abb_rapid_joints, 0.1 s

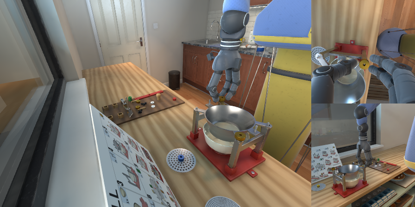R joints 101 23 -119 127 -65 -7 14, 540 -53 177, 0 0 -100, -100 7 0, 29, tips 0 -26 176, 15 26 178, -15 25 178. Torso joints 918. Base. Camera 1030 261 455, -44 -75 -49, -84 54 -6
MoveAbsJ [100.7,23.5,-118.8,127.2,-64.8,-6.6,13.6], vmax, fine, tool0;
g_MoveTo 29.3;
Set_thumb [0.0,-26.4,176.3];
Set_index [15.2,25.7,178.0];
Set_middle [-15.2,25.1,178.1];
Set_torso [917.6];
Set_base [0.0,0.0,0.0];

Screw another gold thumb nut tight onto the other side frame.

MoveAbsJ [101.6,22.7,-120.2,127.2,-63.3,-6.5,-11.0], vmax, fine, tool0;
g_MoveTo 29.0;
Set_thumb [0.0,-26.2,176.2];
Set_index [15.2,25.9,178.5];
Set_middle [-15.2,24.5,177.6];
Set_torso [919.4];
